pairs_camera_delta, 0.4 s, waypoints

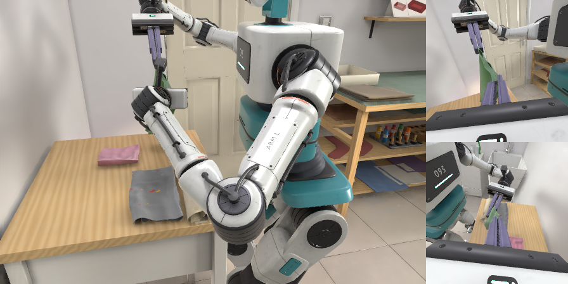R -167 -246 927, 17 89 -42, -98 9 -20, 2. L -125 -143 901, 2 -25 97, 100 1 -2, 6. Base. Camera 1270, 0 -91 -41

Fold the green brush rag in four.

R: position x=+0 y=+0 z=+0 rotation rx=+0.1 ry=+0.2 rz=-0.1 grip=-2 | L: position x=-4 y=-1 z=-8 rotation rx=+0.0 ry=+0.1 rz=+0.0 grip=-1 | base forward=+0 left=+0 turn_left=+0.0
